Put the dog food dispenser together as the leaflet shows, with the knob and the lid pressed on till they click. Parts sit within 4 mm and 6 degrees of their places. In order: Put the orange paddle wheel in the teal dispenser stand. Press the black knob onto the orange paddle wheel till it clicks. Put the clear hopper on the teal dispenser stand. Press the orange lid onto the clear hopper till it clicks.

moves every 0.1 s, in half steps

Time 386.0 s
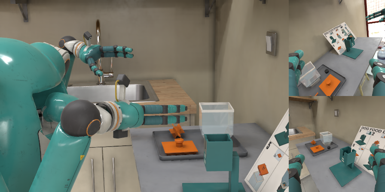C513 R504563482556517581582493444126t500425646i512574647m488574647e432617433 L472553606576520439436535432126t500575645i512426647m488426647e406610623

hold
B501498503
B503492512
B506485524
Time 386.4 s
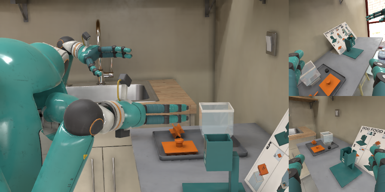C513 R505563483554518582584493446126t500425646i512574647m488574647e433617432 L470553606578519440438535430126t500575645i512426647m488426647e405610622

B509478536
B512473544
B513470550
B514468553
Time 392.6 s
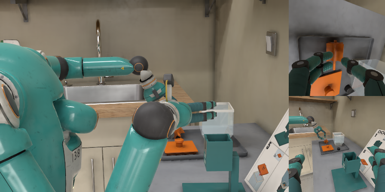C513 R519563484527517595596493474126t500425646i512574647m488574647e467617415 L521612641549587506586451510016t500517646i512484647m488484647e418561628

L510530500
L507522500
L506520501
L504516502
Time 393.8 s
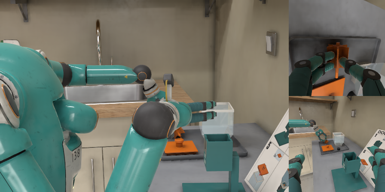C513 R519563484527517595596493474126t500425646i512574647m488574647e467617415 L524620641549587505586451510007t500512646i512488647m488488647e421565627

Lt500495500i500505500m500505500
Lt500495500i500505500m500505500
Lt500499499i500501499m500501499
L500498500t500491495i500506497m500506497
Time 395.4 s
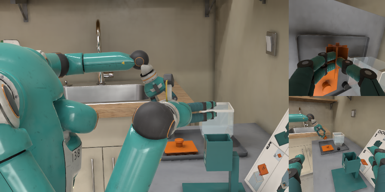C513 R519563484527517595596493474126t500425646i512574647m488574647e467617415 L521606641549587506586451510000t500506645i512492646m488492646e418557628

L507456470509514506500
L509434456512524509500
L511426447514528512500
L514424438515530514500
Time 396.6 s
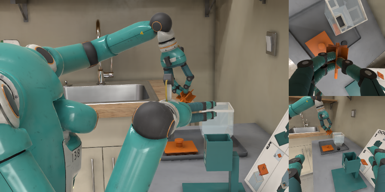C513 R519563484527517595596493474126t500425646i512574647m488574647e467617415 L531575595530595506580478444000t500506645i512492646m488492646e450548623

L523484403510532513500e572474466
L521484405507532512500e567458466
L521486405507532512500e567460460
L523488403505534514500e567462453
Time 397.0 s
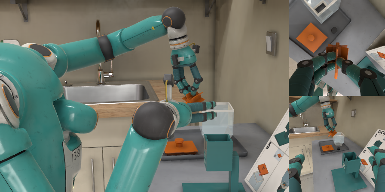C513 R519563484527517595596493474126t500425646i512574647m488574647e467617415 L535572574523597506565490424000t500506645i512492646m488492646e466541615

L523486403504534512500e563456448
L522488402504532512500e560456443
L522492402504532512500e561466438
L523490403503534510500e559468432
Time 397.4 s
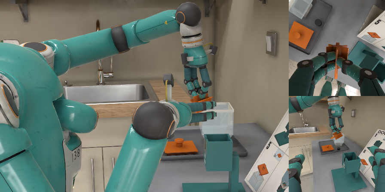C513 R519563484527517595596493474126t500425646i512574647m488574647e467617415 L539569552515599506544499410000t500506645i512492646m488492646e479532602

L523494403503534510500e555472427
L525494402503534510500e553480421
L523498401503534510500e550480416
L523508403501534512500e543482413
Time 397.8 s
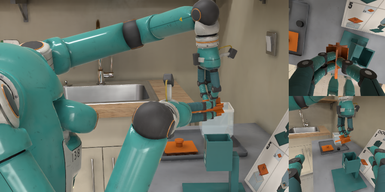C513 R519563484527517595596493474126t500425646i512574647m488574647e467617415 L543568531508600506520504402000t500506645i512492646m488492646e491527585

L521514407501534512500
L517516422502528509500
L513518440499522506500
L509510468500512503500
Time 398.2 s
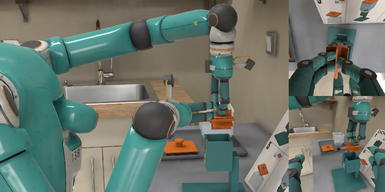C513 R519563484527517595596493474126t500425646i512574647m488574647e467617415 L547572514501600506498506400000t500506645i512492646m488492646e498527568

L503504490500504500500
hold
hold
L493504500
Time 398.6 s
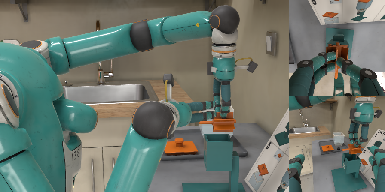C513 R519563484527517595596493474126t500425646i512574647m488574647e467617415 L547572513501600506496506400000t500506645i512492646m488492646e498527567

L486508501500502500500
L484510502501502502500
L490510503
L496512501
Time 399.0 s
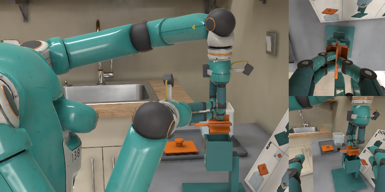C513 R519563484527517595596493474126t500425646i512574647m488574647e467617415 L544574513501600506495506400000t500506645i512492646m488492646e498528569

L497514500
L500516500
L501520502
L500530500
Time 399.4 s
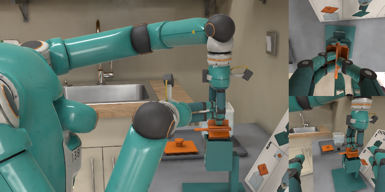C513 R519563484527517595596493474126t500425646i512574647m488574647e467617415 L544578513501600506495506400000t500506645i512492646m488492646e498530569

L499538498
L498542501
L498540501
L500532500
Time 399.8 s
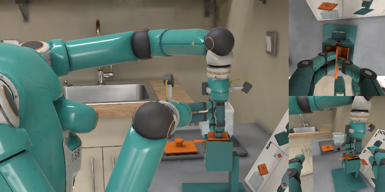C513 R519563484527517595596493474126t500425646i512574647m488574647e467617415 L544586513501600506495506400000t500506645i512492646m488492646e498534570

L500522500
L500512500
L500506500
L500502500
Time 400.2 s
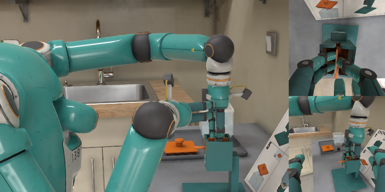C513 R519563484527517595596493474126t500425646i512574647m488574647e467617415 L544589513501600506495506400000t500506645i512492646m488492646e498536571

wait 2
Lt500486493i500512494m500512494
Lt500495498i500504498m500504498
Lt500501500i500499500m500499500
Lt500502500i500498500m500498500
Lt500503500i500497500m500497500
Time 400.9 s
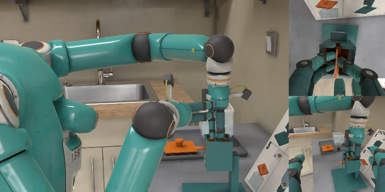C513 R519563484527517595596493474126t500425646i512574647m488574647e467617415 L544589513501600506495506400002t500509645i512490646m488490646e498536570

Lt500504500i500496500m500496500
Lt500506500i500495500m500494500
Li500494500m500494500
Li500494501m500494501
Lt500504501i500494502m500494502
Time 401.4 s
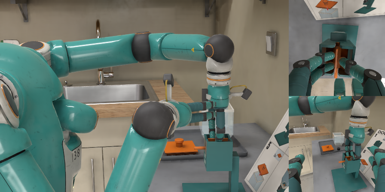C513 R519563484527517595596493474126t500425646i512574647m488574647e467617415 L544589513501600506495506400008t500513645i512487646m488487645e498536570

Li500494502m500493502
L500504503t500505501i500494502
Li500494502m500493502
Lt500506502i500493502
hold
L500502503t500506502m500492502
L500490503t500507502i500492502
L501472502500502500500t500507502
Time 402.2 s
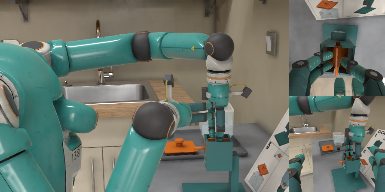C513 R519563484527517595596493474126t500425646i512574647m488574647e467617415 L544588513501600506495506400018t500517646i512482647m488482647e498535570

L502444503500506500500m500494502
L502424509501510502500i500499501m500499501
L505424536501518502500t500503500i500498500m500498500
L508438564502526503500t500509499i500493499m500493499
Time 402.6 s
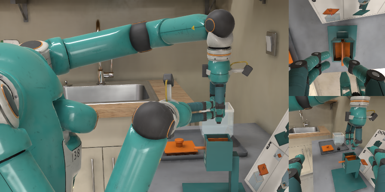C513 R519563484527517595596493474126t500425646i512574647m488574647e467617415 L545573519501600507485507401026t500522647i512479648m488478648e497528571

L511468589504528502500t500512499i500489499m500489499
L512500600504530502500t500510499
L511520606505530504500i500494499
L512524603505528506500m500498499
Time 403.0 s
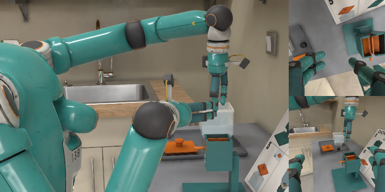C513 R519563484527517595596493474126t500425646i512574647m488574647e467617415 L548573540500600510463509407047t500533646i512469647m488469647e492527582

L512530603505528506500
L513534602505528506500
L512536600505528506500
L511540599505530506500
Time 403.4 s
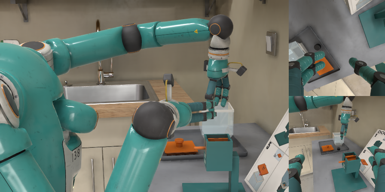C513 R519563484527517595596493474126t500425646i512574647m488574647e467617415 L551580562498599513444509418048t500533645i512468646m488468646e488531591

L512546596503530508500
L512554593504528509500
L513564585504528509500
L510574574504528512500
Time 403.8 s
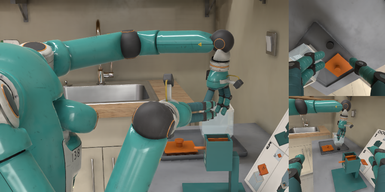C513 R519563484527517595596493474126t500425646i512574647m488574647e467617415 L554590579494599515429507429048t500533645i512468646m488468646e485536595

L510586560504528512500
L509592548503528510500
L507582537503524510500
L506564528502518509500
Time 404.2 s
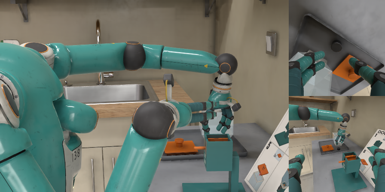C513 R519563484527517595596493474126t500425646i512574647m488574647e467617415 L556611590488598519416500446048t500533645i512468646m488468646e488545592

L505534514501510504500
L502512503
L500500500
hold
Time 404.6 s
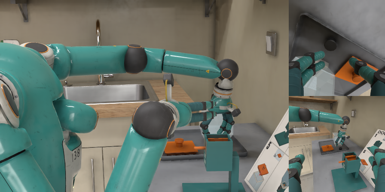C513 R519563484527517595596493474126t500425646i512574647m488574647e467617415 L556614592488597519414499448048t500533645i512468646m488468646e489548591

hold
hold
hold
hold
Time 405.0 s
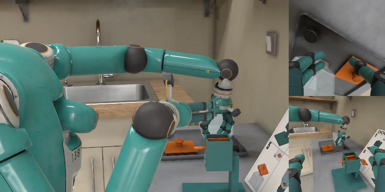C513 R519563484527517595596493474126t500425646i512574647m488574647e467617415 L556614592488597519414499448048t500533645i512468646m488468646e489548591

hold
L503500498502492496500t500499500
L505498494504482492500t500494499i500504500m500504500
L507498490504474489500t500497500i500503500m500503500
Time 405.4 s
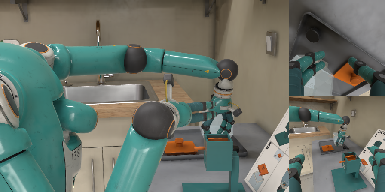C513 R519563484527517595596493474126t500425646i512574647m488574647e467617415 L557613591489597520419503441043t500530645i512469646m488470646e489547591

L509498488504470489500t500495499i500504499m500504499
L510498487504468489500t500488497i500510498m500510498
L510498487505466486500t500498500i500502500m500502500
L510498487505466486500t500503501i500499501m500498501
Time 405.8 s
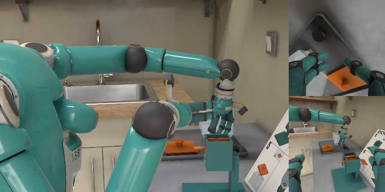C513 R519563484527517595596493474126t500425646i512574647m488574647e467617415 L559613588493597521437512423031t500524644i512475646m488476646e489547590

L509498488503466488500
L510498487503468488500t500504501
L510498487503468488500
L512500489503466488500
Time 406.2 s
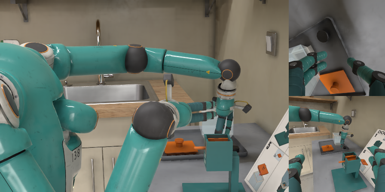C513 R519563484527517595596493474126t500425646i512574647m488574647e467617415 L561613585496597522459519411039t500529645i512473647m488472646e490547589

L513498490502466486500
L512498493502468486500
L514498495502468486500
L515500496502466486500
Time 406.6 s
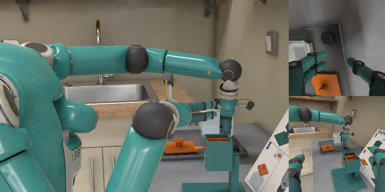C513 R519563484527517595596493474126t500425646i512574647m488574647e467617415 L564612584500597523482523404040t500529645i512473647m488472646e490547588

L515498496502466486500
L515498496502468486500
L516500498502468486500
L516500501499468486500
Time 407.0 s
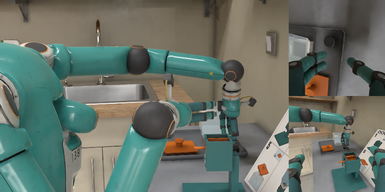C513 R519563484527517595596493474126t500425646i512574647m488574647e467617415 L568612583504597525512525404040t500529645i512473647m488472646e492548586

L515498504499468486500
L514500505501468484500
L515500504501468484500
L514500505499468486500
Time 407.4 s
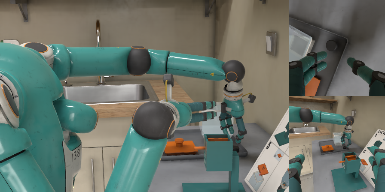C513 R519563484527517595596493474126t500425646i512574647m488574647e467617415 L571612584509596527538522410040t500529645i512472647m488472646e492548585

L513500508499466486500
L508502511498466484500
L505504514498468484500
L502502516496468485500
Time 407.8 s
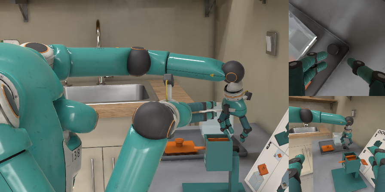C513 R519563484527517595596493474126t500425646i512574647m488574647e467617415 L573613587512595528561515422040t500529645i512472647m488472646e492549585

L502502516496468485500
L502502513499474488500
L500504510498480491500
L499502506498488494500
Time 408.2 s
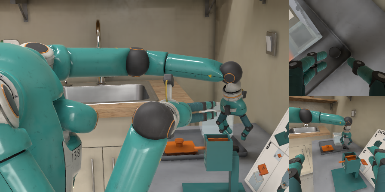C513 R519563484527517595596493474126t500425646i512574647m488574647e467617415 L573613589515595528575508435040t500529645i512472647m488472646e491549587

hold
hold
hold
L502516506
L505532514501502502500
